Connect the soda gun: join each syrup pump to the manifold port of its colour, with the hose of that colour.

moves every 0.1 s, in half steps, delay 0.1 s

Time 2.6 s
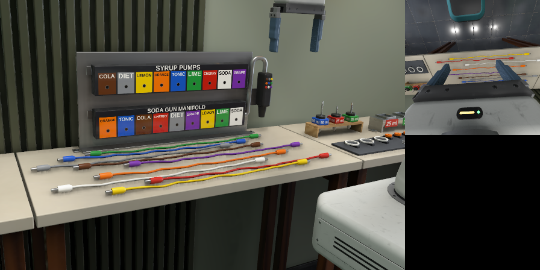C517 R554520498500600500412500452110e606435426

hold
B503500504
B510500516
B519501533
R496502501 B529501552
B537502569
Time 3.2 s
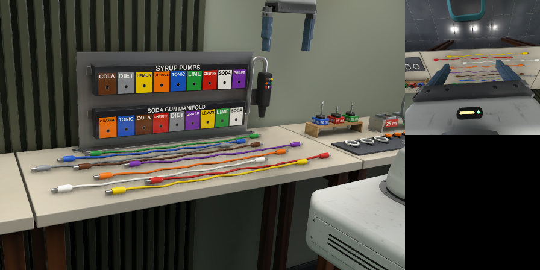C517 R547520500499600500414500449110e604435429

R497500500 B543503584
B546503594
B546504598
B545506598
R499500499 B541508592
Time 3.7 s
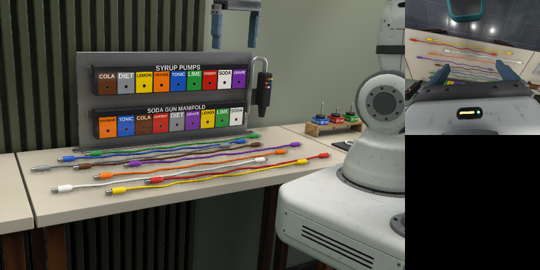C517 R516520502499600500428500431110e588435444

B534508579
B525509557
B516513525
R497502500
R507498502
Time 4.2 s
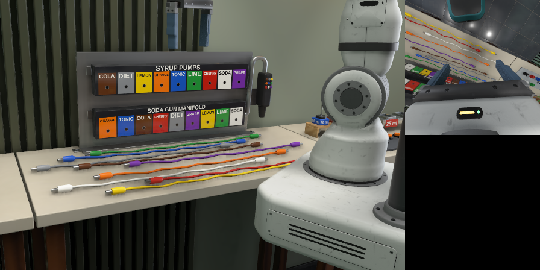C517 R492521494500600500444500417110e573435454

hold
hold
hold
hold
hold
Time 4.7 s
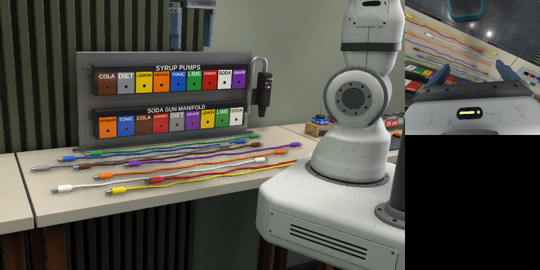C517 R495520495499600500443500418110e574435454

hold
hold
hold
B500500500
R500506500
R501514499e500516500
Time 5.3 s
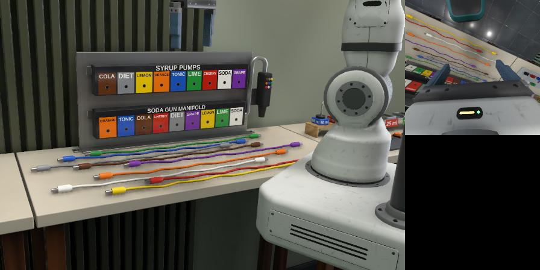C517 R495520495499600500443500418110e574435454

R499526501e501530499
R499534501e501538499
R501540499e500540500
R500550500e499542501
R499552501e497542503
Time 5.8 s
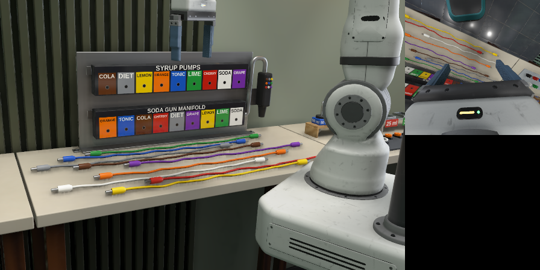C517 R495528495499600500443500418110e574442454

R500546500e499542501
R501540499e500542500
R501540499e500542500
R500542500e500542500
R500540500e500542500
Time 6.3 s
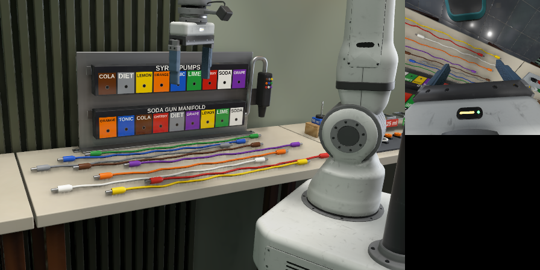C517 R494542495499600500443500418110e574456454

R500540500e500542500
R500542500e500542500
R500542500e500542500
R500542500e500542500
R500542500e500542500
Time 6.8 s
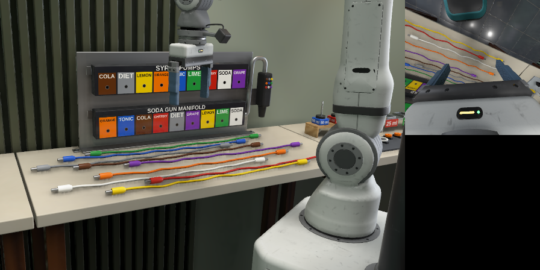C517 R494552495499600500443500418110e574465454

R500542500e500542500
R500540500e500542500
R500540500e501542499
R500540500e501542499
R500540500e501542499
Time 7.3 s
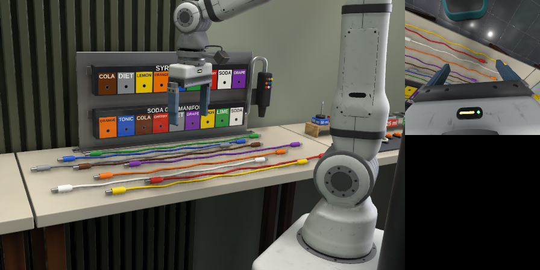C517 R494564495499600500443500418110e574477454

R500542500e500542500
R500542500e500542500
R500538500e501542499
R500530500e504542499
R500522500e504534499
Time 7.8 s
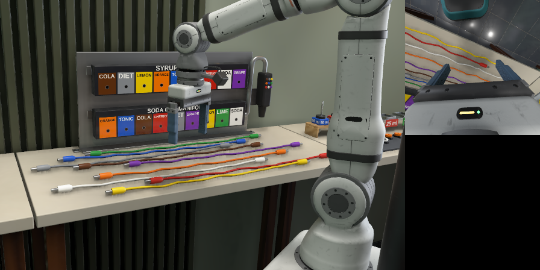C517 R494575495499600500443500418110e574488454

R500512500
hold
hold
R508506520503514503494
R514510541505530506486
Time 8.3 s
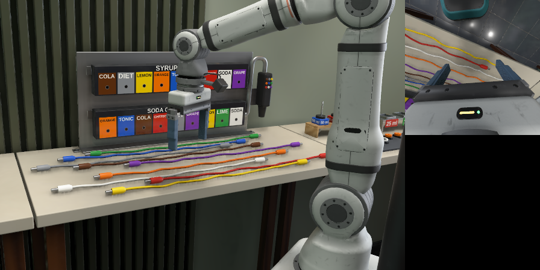C517 R495578495499600500442500418110e574493454

R521512557507544507500
R521514566510550507487
R522516570511552509500
R525516570513552507492
R525516570514552506500
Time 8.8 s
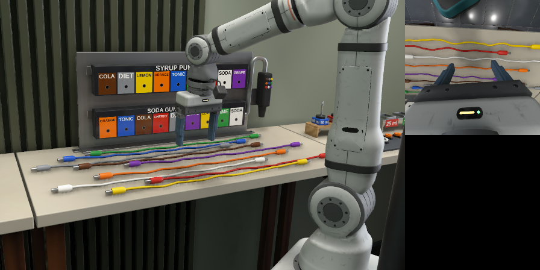C517 R500582512494599510413499450083e574493454

R525516570514554503491
R525516570514554503500
R523514571516552502491
R525514570514552500500
R525516570514552498492
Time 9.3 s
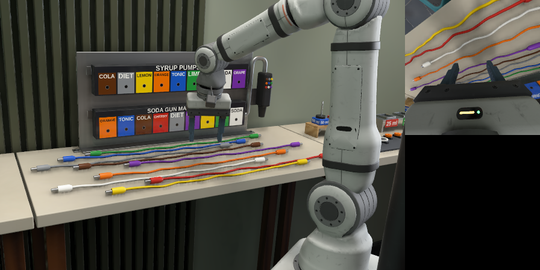C517 R506585529498597523400499493062e571493458

R525514570514552498500
R524514569514552495491
R525514570514554495500
R525516570513554493492
R526514569513552493500
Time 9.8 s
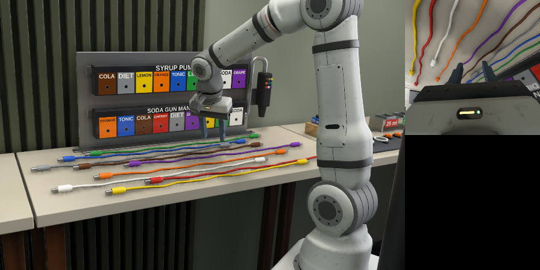C517 R513589548515594532409500542045e562495469

R526514569512552492491
R526514569510552490500
R524516566509550489495
R520512556507542490500
R514508541507532493500
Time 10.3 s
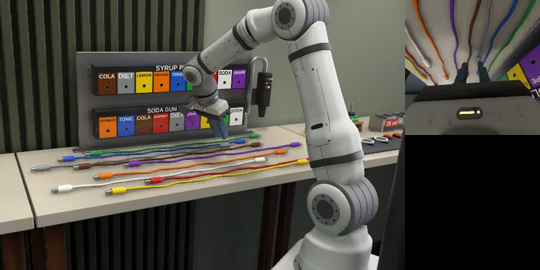C517 R520593567537589527440501580024e550502485

R509504521504518496500
hold
hold
hold
hold
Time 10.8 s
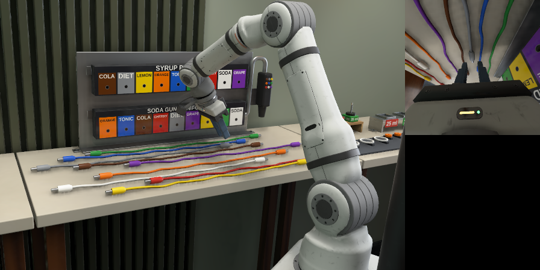C517 R522595573544587524453500588024e547506491

R503518500
R506538503
R504544502
R501534499
R500518500
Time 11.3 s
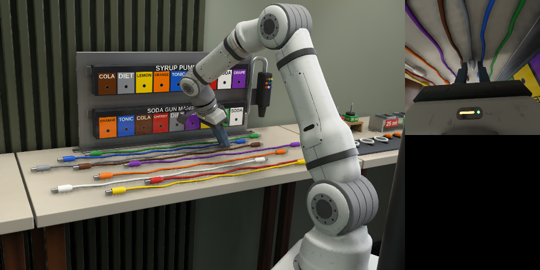C517 R522602573544587524453500588024e546507494

hold
R500508500500498500476
hold
hold
hold
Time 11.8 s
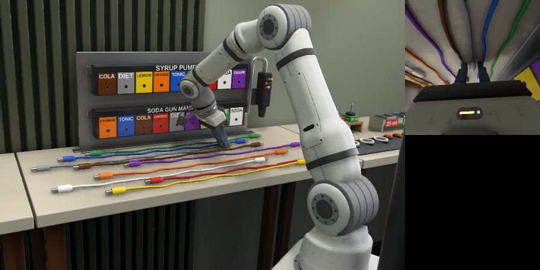C517 R522603573544587524452500588019e545507494

hold
hold
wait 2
R501466499500498500500
R499430496502492496500
R497398489506478492500
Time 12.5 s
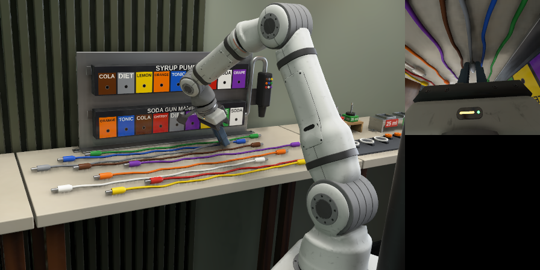C517 R522599573544586525451500587014e546507493

R495382483510464485500
R494372479513458482500
R492372477515454483500
R492376477516454485500
R491378479517454486500
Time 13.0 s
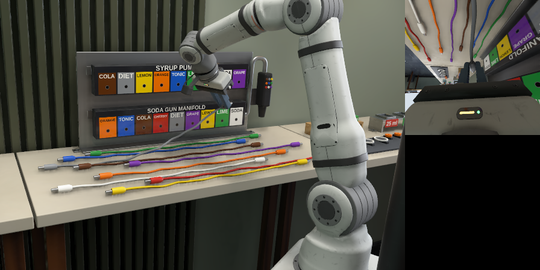C517 R520563567540575553420500561014e559496471

R485394478516452491500
R479418478511450495500
R471456481506448497500
R465494483499448501500
R458536487490448501500
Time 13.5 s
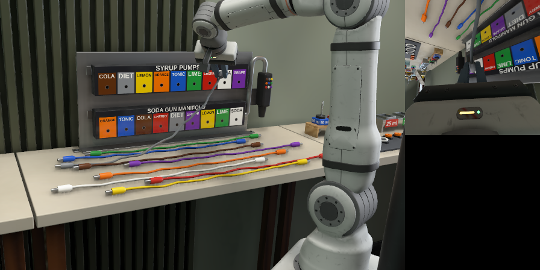C517 R515545562517568572403500522014e571493458

R455570487484448501500
R448600491479450501500
R448614491475454499500
R448622491473454495500
R449618493475454494500
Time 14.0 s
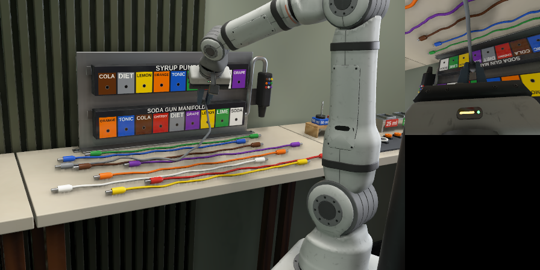C517 R502568559486580559403500476014e571493458

R453598509482464495500
R457570530487476495500
R466542540
R476522539
R487506524
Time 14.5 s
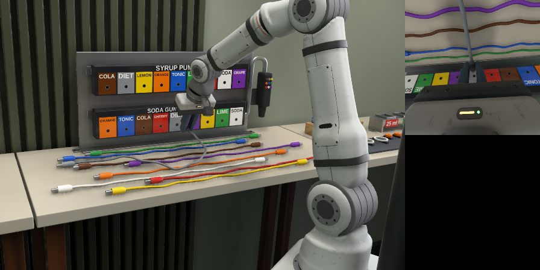C517 R490589565477587544411500454014e559497474

hold
hold
hold
hold
hold
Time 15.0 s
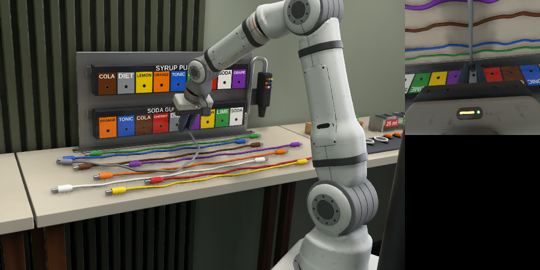C517 R489589567477587544411500454014e556498477

hold
hold
R497500508500498500500
R492498515
R491500520
R492498518
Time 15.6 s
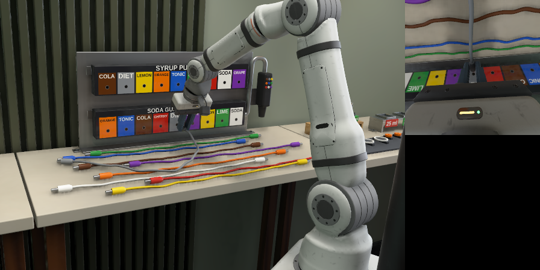C517 R488589569477587544411500454014e555499479

R492498518
R491498517
R490500518
R490500521
R488500525
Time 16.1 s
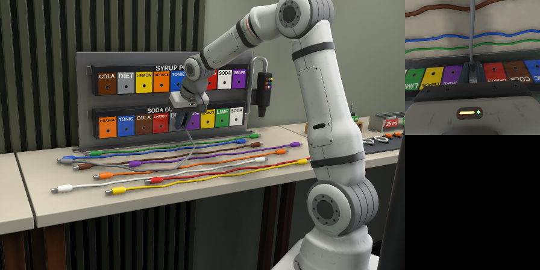C517 R486589573477587543411500454014e553500481

R485500531
R483500535
R480500540
R481500538
hold
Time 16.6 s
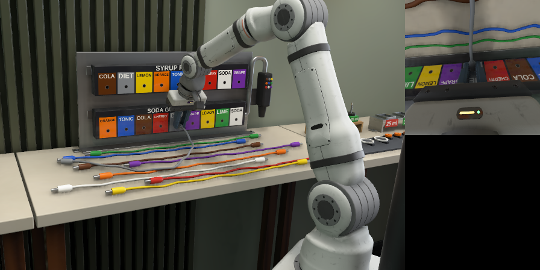C517 R485589576479589541411500454014e551502485

hold
R487500527
R491498517
R497498506
R503498497
R505498490
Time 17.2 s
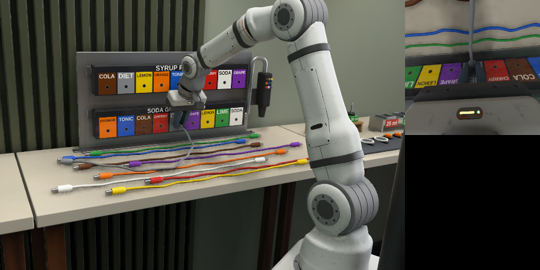C517 R485589576478588542411500454014e551501484

hold
hold
R501498499500500500500
hold
hold
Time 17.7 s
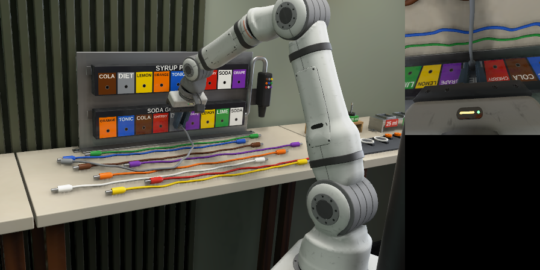C517 R485589576476586545411500454014e552501483

hold
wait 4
R500498500500500500510
hold
hold
hold
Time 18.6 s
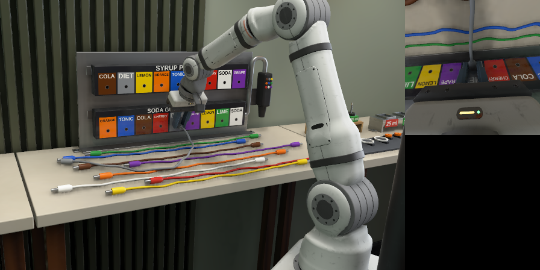C517 R485589576476586544411499453023e552501483

hold
R505484487499500499500
R512458469
R497450448500488500500
R465462431501470499500
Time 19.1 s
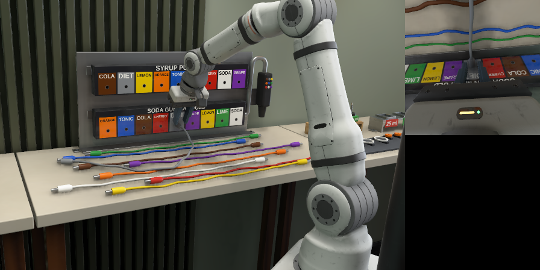C517 R486583571476587544412500453024e554499480

R437484422500458497500
R420498419500452497500
R415506421501450499500
R413510423501450499500
R412510427501448499500
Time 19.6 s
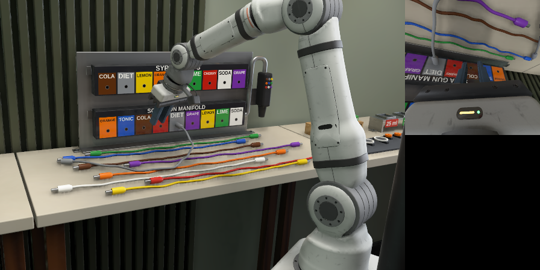C517 R467581550462587533438503421024e555497473

R409512432500448500500
R407516442501448501500
R404518451501450501500
R401520459501450501500
R396522466503448500500
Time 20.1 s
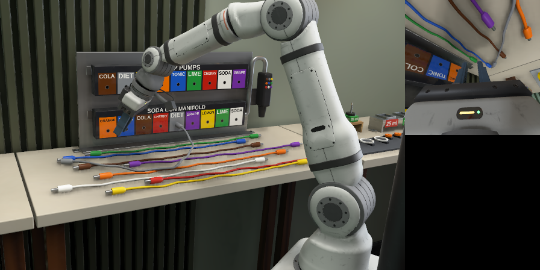C517 R442584534452587513481505402024e544501475

R395524473503448500500
R396526480501450501500
R408526488501456501500
R425520494501466501500
R453512497500480503500
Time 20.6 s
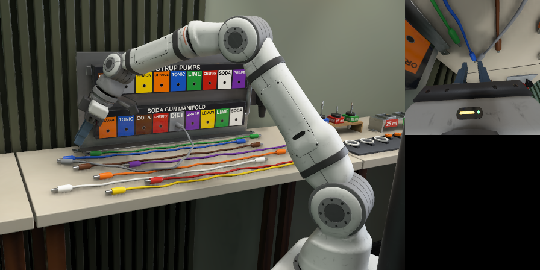C517 R416591527451587493525507404024e524514484

R483504500499492501500
R499500501
hold
hold
hold
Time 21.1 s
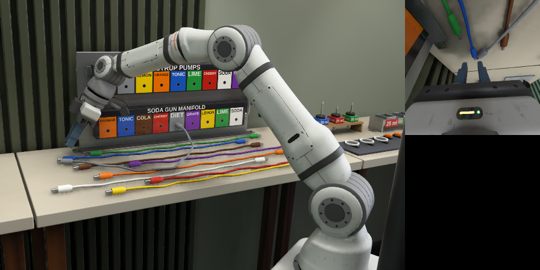C517 R412592527451586490531507405024e518519487

R501502499
R500526497493504498500
R497548497489506497500
R496554498492506497500
R499542499496502498500
R501522499
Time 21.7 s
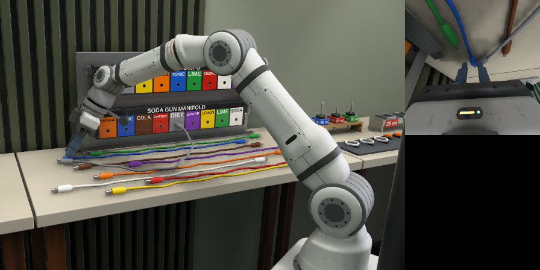C517 R411601527452587487528501404024e515523489

R500510500
hold
R500502500500500500476
hold
hold
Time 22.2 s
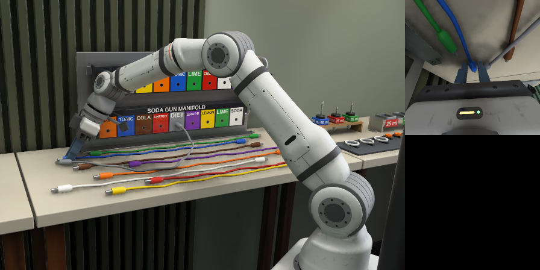C517 R412603527452586486528500404021e515523489

hold
hold
hold
R507470493500504500500
R519440485500510500500
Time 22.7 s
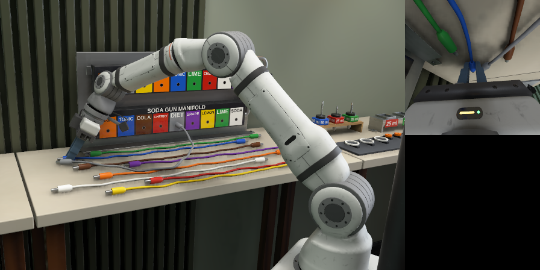C517 R412603527452587486528500404014e516522489

R545422466500524503500
R569430451498538504500
R582430441500544506500
R584434440501544504500
R585438444500546503500
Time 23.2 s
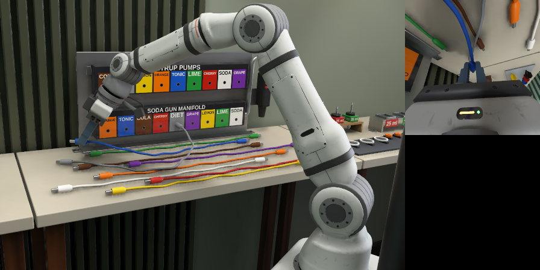C517 R425586517447585499502500400014e534506476

R583440451500550503500
R579450470500552503500
R570466489501552501500
R557488520499552499500
R547506547497552497500
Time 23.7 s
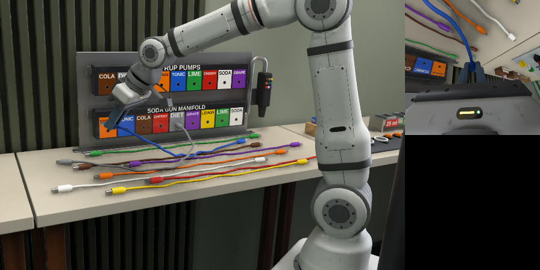C517 R447572507449583524458500409014e559495460

R532528577497552494500
R521544598496552493500
R514554611495550494500
R510554609496546496500
R497544596497532497500
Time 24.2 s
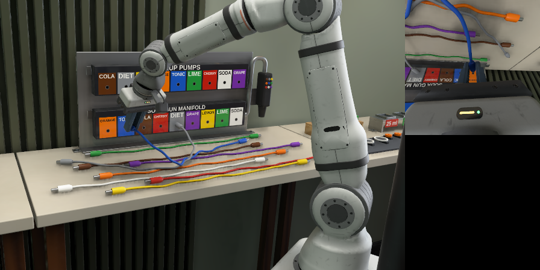C517 R455581531471586541418500442014e548498468

R486534579499520499500
R481524562
R480516546500502500500
R488508525
hold
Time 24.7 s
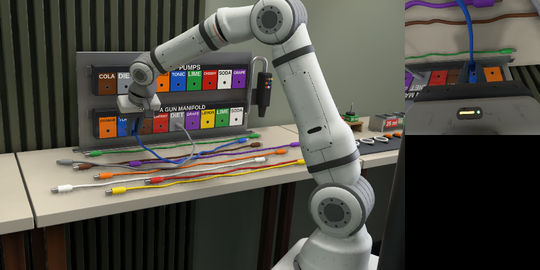C517 R451589549477587543412500453014e538504477

hold
R499498499
hold
hold
R496500507
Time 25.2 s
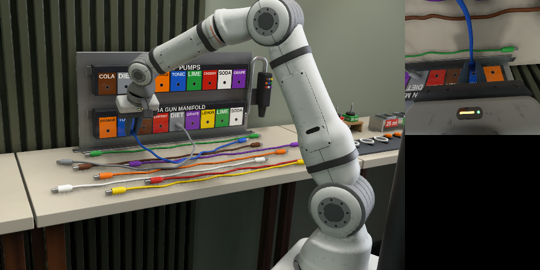C517 R451589549477587544412500453014e538504477

R490500515497502500500
R490500518
R491500517500500500500
R491498517
R488500519
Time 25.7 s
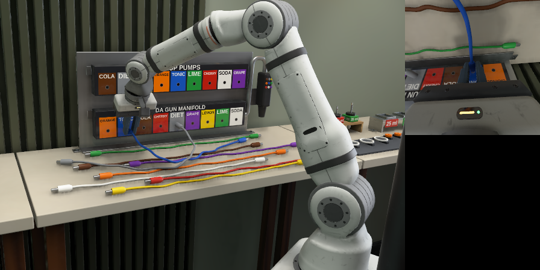C517 R449589553478588543411500454014e535506480

R487498524
R485498528
R481498532
R478500538
R478500540
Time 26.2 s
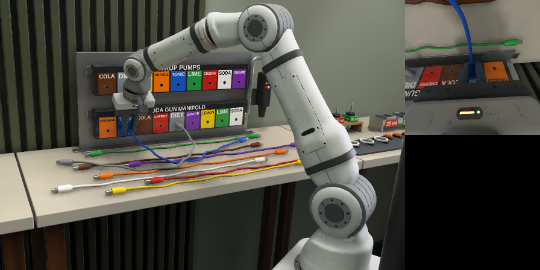C517 R448589554480589540411501454014e532508483

hold
R485498525
R485498522
R490498512
R496498501
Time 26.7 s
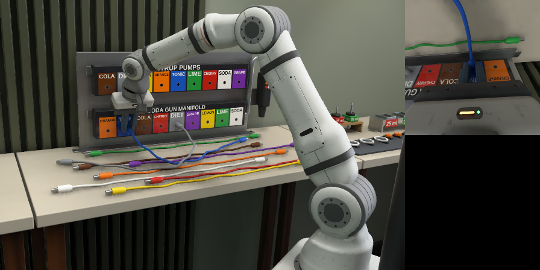C517 R447589556480589540411501454014e532509483

R500498494
R503498489
R505498487
hold
hold
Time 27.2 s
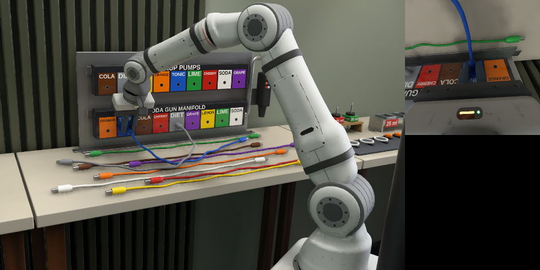C517 R447589556477587544411500454014e534507481

R501498499500500500500
hold
hold
hold
hold
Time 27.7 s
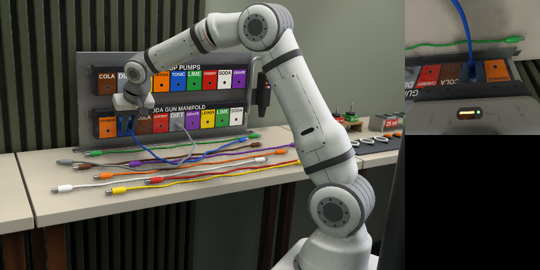C517 R447589556477587544411500454014e534507481

hold
hold
R500500500
R500500500500500500510
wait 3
R502492496
R508470479499500499500
